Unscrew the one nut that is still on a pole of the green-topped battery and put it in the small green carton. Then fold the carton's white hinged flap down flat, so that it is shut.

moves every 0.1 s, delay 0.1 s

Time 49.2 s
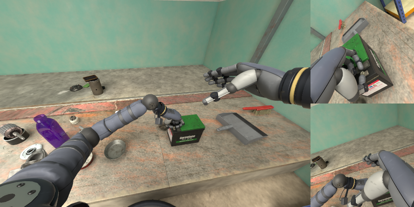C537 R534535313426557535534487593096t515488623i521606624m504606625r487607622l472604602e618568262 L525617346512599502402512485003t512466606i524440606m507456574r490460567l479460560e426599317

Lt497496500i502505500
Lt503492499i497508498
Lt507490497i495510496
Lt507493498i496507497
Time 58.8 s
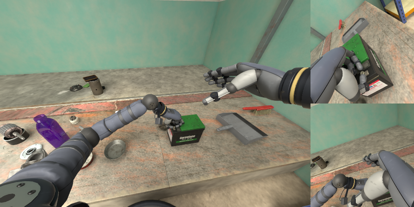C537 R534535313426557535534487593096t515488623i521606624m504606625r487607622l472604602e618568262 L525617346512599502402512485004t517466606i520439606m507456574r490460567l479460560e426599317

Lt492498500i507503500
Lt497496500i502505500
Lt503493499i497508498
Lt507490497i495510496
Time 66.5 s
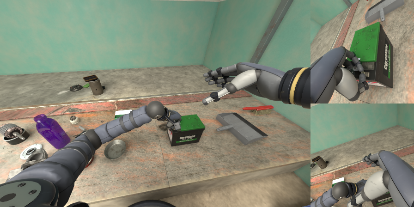C537 R534535313426557535534487593096t515488623i521606624m504606625r487607622l472604602e618568262 L524616346506600506428509431000t517464606i519443607m507455562r490458556l478458551e430602317

L500502499500466500500
L500501499500465501500
L500501499500466501500
L501501500500471501500e530500500
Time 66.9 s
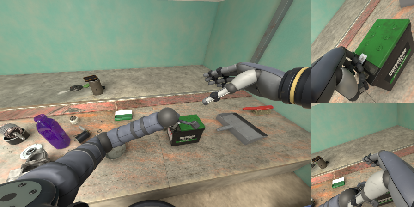C537 R534535313426557535534487593096t515488623i521606624m504606625r487607622l472604602e618568262 L524616346503600508472509404000t517464606i519443607m507455562r490458556l478458551e443606316

L501501500500478501500e518488508
L500501500500488500500e506486510
L500501500500496500500
hold
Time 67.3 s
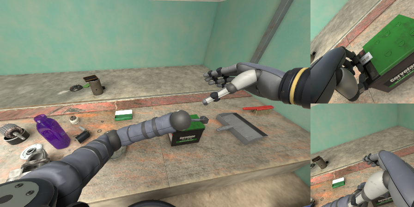C537 R534535313426557535535487593096t515488623i521606624m504606625r487607622l472604602e618568262 L523616346500600509505509401000t517464606i519444607m507455562r490458556l478458551e451603318

hold
Lt501497499i500504498
Lt500499500i500501500
Lt500501500i500499500
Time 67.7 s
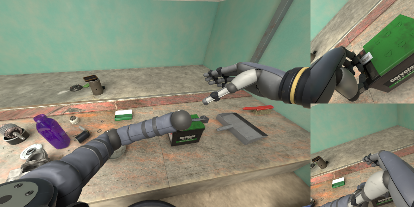C537 R534535313426557535535487593096t515488623i521606624m504606625r487607622l472604602e618568262 L523616346500600509505509401000t517464606i519444607m507455562r490458556l478458551e451602318

Lt500503500i500497500
Lt500504501i500496500
Lt500503500
L500500500t500501500i499497500m500501505r500502503l500501501
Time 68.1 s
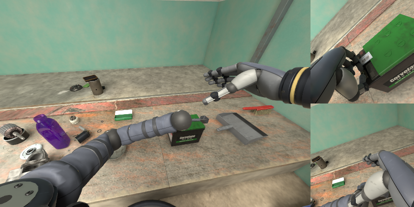C537 R534535313426557535534487593096t515488623i521606624m504606625r487607622l472604602e618568262 L523616346500600509505509401004t517466606i519441607m507455562r490458556l478458551e451603318

Lm500501506r500502506l501502505
L500500500500504500500t500501500m500500506r500501505l500502504
L500500500500514500500m499500506r500500503l501502504
L500500500500526500500m499501505r500500502l500501504
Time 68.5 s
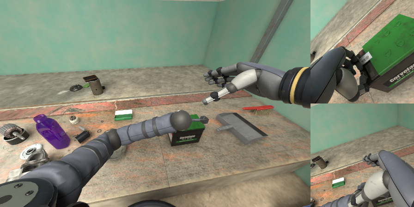C537 R534535313426557535534487593096t515488623i521606624m504606625r487607622l472604602e618568262 L524616346500600509500509400006t517468606i518438607m507456569r490460561l478460555e448602318

L500500500500537500500r500500502e460493503
L502500499500544500500i500500501m500500502r500500502l500500503
L503500498499546499500r500500502
L502500499499545500500r500500502
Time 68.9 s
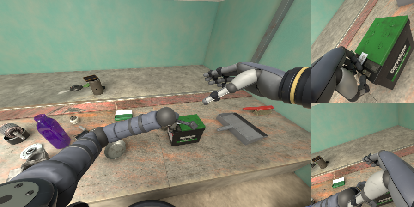C537 R534535313426557535535487593096t515488623i521606624m504606625r487607622l472604602e618568262 L524616346504600507445508417006t517468606i518438608m506457573r490460564l478461559e431599319

R499500500 L500499501500545499500
L500499502500545499500
R500500500 L500499503500545499500r500500501
L500499502499545499500
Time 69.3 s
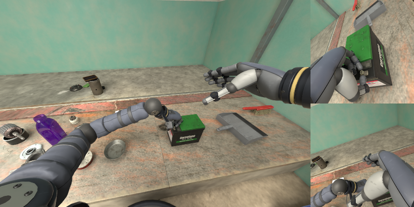C537 R534535313426557535534487593096t515488623i521606624m504606625r487607622l472604602e618568262 L524616346507600503405508470006t517468606i518438608m506456574r490460565l478461559e423593320

L500499501499545499500m500500501
L501499501500545499500
L502499501500545499500
L502499500500546500500
